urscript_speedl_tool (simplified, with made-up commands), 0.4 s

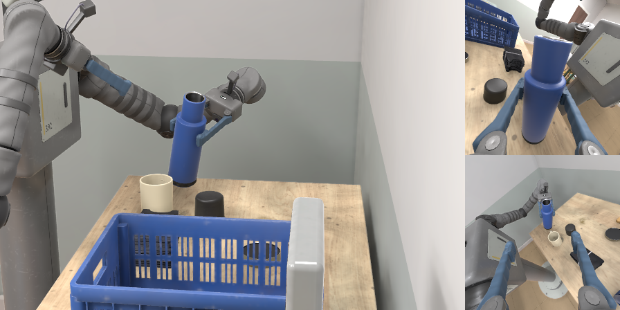R -274 358 1576, 35 53 77, 79 27 -55, 124. L -108 567 1859, -61 30 -73, -79 -29 54, 70. Camera 1656, 0 32 95, 100 0 0

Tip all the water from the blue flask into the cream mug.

right: speedl(in_tool([0.000, 0.000, 0.000, 0.00, 0.00, 0.00]), a=5)
right: rq_move(0)
left: speedl(in_tool([-0.078, 0.144, 0.115, -0.23, -0.26, -0.56]), a=5)
left: rq_move(130)
